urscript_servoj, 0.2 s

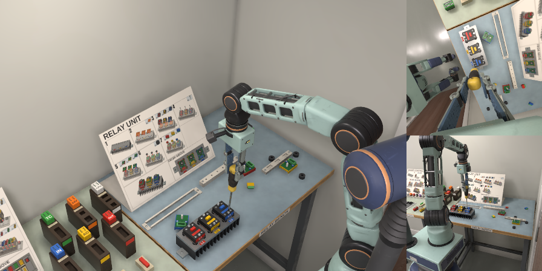R joints -26 11 -16 99 2 72 -82, 457 82 274, -1 -3 -100, 100 2 -2, 31. Torso joints 366. Base. Camera -337 883 1382, 58 -49 -65, -62 -78 4
servoj([-0.4575, 0.1903, -0.2872, 1.7274, 0.0271, 1.2517, -1.4273])
rq_move(198)
set_torso([0.366])
set_base([0.000, 0.000, 0.0000])

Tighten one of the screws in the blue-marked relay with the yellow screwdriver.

servoj([-0.4136, 0.1800, -0.2297, 1.7370, 0.0073, 1.2352, -1.8619])
rq_move(214)
